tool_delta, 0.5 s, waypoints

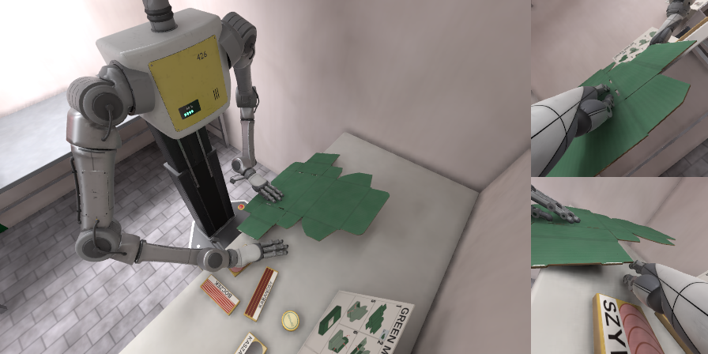R -61 953 370, 33 94 10, 90 -35 27, 40, tips 30 104 101, 29 155 104, 5 166 110, -19 156 105. L -33 986 660, 44 78 -45, -51 63 59, 37, tips 31 -107 95, 29 -155 105, 5 -167 108, -19 -157 105. Base. Camera 1723, -4 77 64, 100 5 0

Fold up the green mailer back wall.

R506530507500505487501t500500500i500500500m500500500r500500500 L498503506496499500502t498506510i500500499m499508509r501501501 B500500500
